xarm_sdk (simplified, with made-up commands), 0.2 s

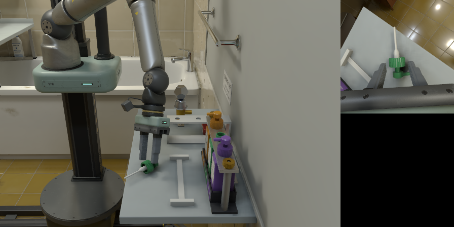R 525 367 42, 43 -10 -90, -71 -65 -27, 46. Camera 1324 417 572, -90 1 -44, 1 100 0
arm.set_servo_cartesian([525.1, 367.2, 41.6, -163.0, -20.4, -53.9])
arm.set_gripper_position(354)

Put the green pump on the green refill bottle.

arm.set_servo_cartesian([531.4, 365.5, 27.9, -163.0, -20.3, -53.9])
